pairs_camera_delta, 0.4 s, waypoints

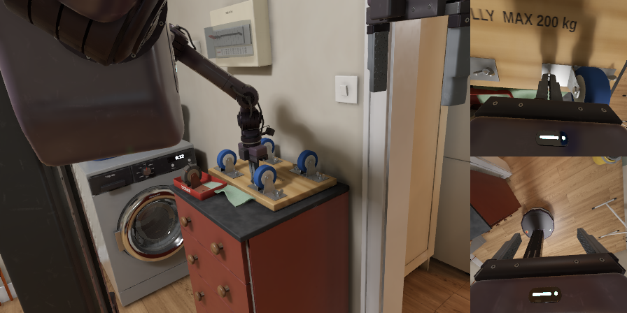R 203 -81 385, 11 94 33, 22 30 -93, 110. L 70 72 1158, 11 94 33, 52 23 -82, 3. Base. Camera 513, -11 -94 -33

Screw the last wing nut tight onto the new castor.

R: position x=+0 y=+0 z=+0 | L: position x=-2 y=+2 z=+0 rotation rx=+0.0 ry=+0.1 rz=+0.1 grip=+39 | base forward=+0 left=+0 turn_left=+0.0
